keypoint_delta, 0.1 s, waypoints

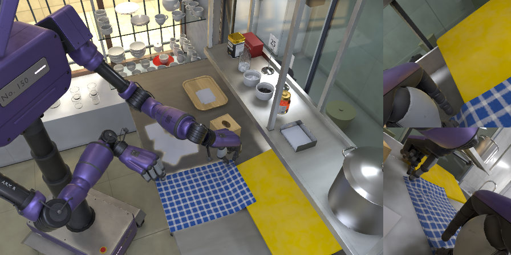R -195 1438 993, 37 92 -15, 84 -40 -37, 9, tips 26 57 218, 27 106 221, 11 77 122, -17 71 108, -38 69 97. L 202 1435 1105, 15 99 4, -90 15 -41, 6, tips 27 -58 217, 27 -103 220, 11 -77 121, -17 -71 108, -38 -70 98. Camera 1476, -1 73 69, 100 1 0

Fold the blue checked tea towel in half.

R500497501488505504511495495t500491500i499509499m500500506r500500506l500500505 L505499503488501494511497504t500507500i499489499m500500508r499500507l500500503
